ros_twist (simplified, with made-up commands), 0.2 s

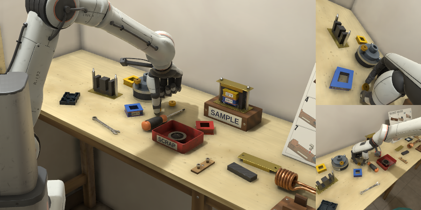R 534 -402 22, 0 0 -100, 98 -20 0, 11, tips 22 43 176, 22 89 178, 9 62 105, -14 57 94, -31 55 84. Base. Camera -1066 -263 799, 90 -8 -43, -8 -100 1

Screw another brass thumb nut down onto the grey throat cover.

twist: {linear: {x: 0.000, y: 0.000, z: 0.000}, angular: {x: 0.00, y: 0.00, z: 0.00}}
gripper: {position: 0.006}
thumb: {thumb_x: 0.000, thumb_y: 0.006, thumb_z: 0.000}
index: {index_x: 0.002, index_y: -0.015, index_z: 0.001}
middle: {middle_x: 0.000, middle_y: 0.000, middle_z: 0.000}
ring: {ring_x: 0.000, ring_y: 0.000, ring_z: 0.000}
little: {little_x: 0.000, little_y: 0.000, little_z: 0.000}
cmd_vel: {linear: {x: 0.000, y: 0.000}, angular: {z: 0.00}}
